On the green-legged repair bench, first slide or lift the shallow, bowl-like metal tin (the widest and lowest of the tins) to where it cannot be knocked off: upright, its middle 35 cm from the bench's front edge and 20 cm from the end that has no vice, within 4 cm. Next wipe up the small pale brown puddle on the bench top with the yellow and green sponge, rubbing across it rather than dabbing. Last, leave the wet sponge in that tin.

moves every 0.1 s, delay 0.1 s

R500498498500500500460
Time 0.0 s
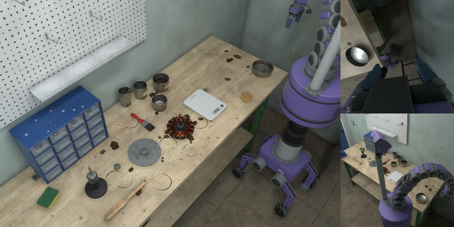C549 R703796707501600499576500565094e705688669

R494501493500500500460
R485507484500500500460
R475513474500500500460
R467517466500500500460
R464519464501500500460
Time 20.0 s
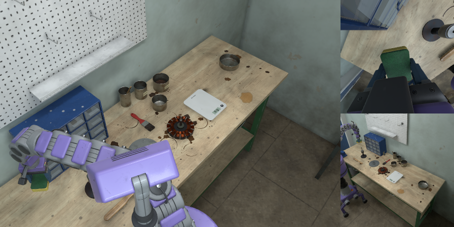C549 R365802422499600501599501515063e412712401

R541488484500482498500e514477468
R544493481500483499500
R547497481500484499500
R549498481500484498500
R550498481500484498500
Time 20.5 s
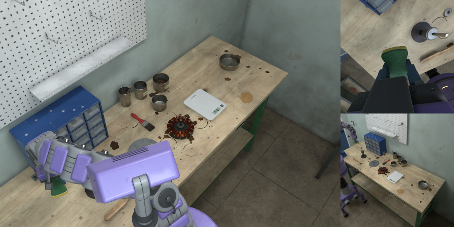C549 R387798412498600500589502546046e421698382

R552498481501483498500e519486473
R551498480501483498500e519488477
R546497482500485498500e519488484
R537499486500488498500
R526499490500491499500
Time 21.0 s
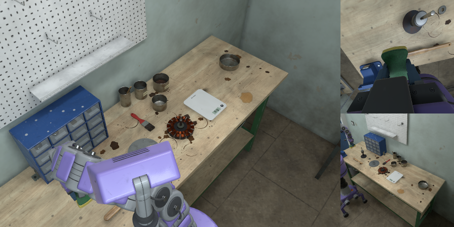C549 R412797402499600500572501569046e432690370

R517499493500495499500
hold
hold
hold
hold
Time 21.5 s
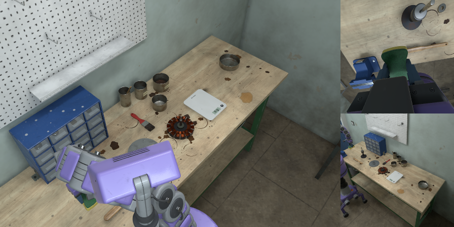C549 R417798400500600500568500573046e436688369

hold
B500497500
B500493500
B501488500
R504498502 B501483500
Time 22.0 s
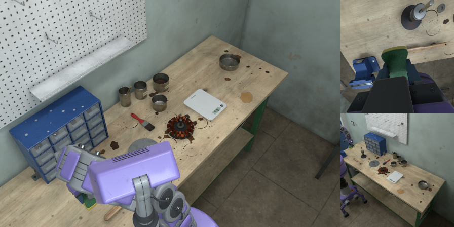C549 R418798401500600500568500573046e437688370

B501478500
B502473500
B502468500
B502464500
B502460500
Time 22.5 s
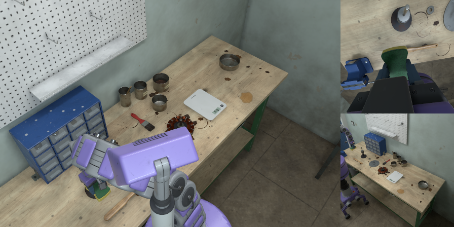C549 R428798412500600500568500573046e446687380

B503456500
B503452500
B503448500
B503444500
B503441500
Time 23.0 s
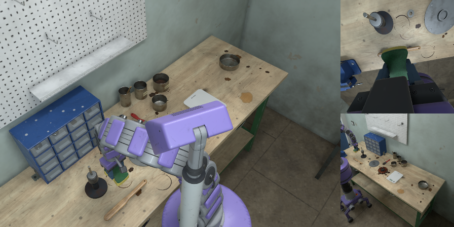C549 R446797430500600500568500573046e464687397

B504439500
B504436500
B504433500
B504431500
B504429500
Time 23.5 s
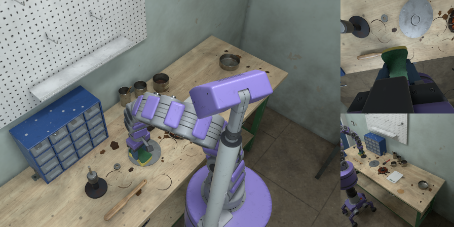C549 R471797454500600500568500573046e487687421

B504427500
B505426500
B505426500
B504426501
B504425501
